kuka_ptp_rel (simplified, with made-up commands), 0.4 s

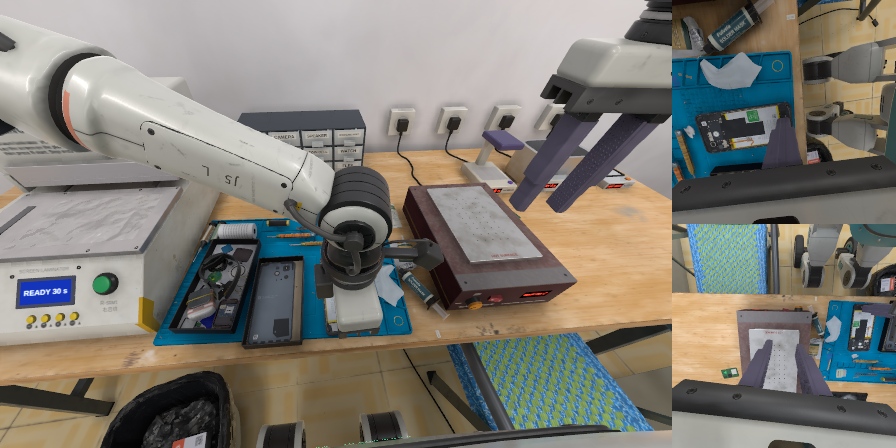R joints 125 63 -91 111 -63 112 -120, 359 -301 226, 0 0 -100, 13 99 0, 40. L joints 115 3 -108 112 -71 66 13, 299 -39 24, 0 0 -100, -100 -3 0, 0. Torso joints 198. Base. Head -5 46. Camera 150 -7 419, 70 -6 -72, -9 -100 0

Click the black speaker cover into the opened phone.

R: PTP_REL {A1 -0.17, A2 -0.11, A3 -0.08, A4 -0.26, A5 -0.16, A6 -0.07, A7 -0.20}
L: PTP_REL {A1 -1.27, A2 -0.40, A3 -1.63, A4 0.46, A5 -1.93, A6 -1.49, A7 0.90}
